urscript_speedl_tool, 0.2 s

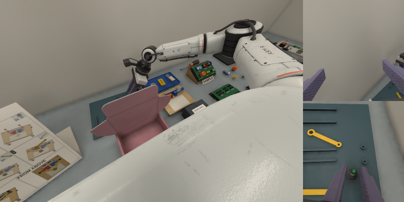R -130 456 380, -49 87 -12, -24 0 97, 30. L -425 -5 68, 11 28 95, 98 13 -15, 128. Base. Head -30 54. Camera 508, 0 81 58, 100 0 0

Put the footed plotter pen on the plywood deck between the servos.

speedl(in_tool([-0.003, -0.001, -0.001, 0.00, 0.00, 0.00]), a=5) # right
rq_move(255) # right
speedl(in_tool([0.000, 0.000, 0.000, 0.00, 0.00, 0.00]), a=5) # left
rq_move(0) # left
set_base([0.000, 0.000, 0.00])
set_head([0.00, 0.00])
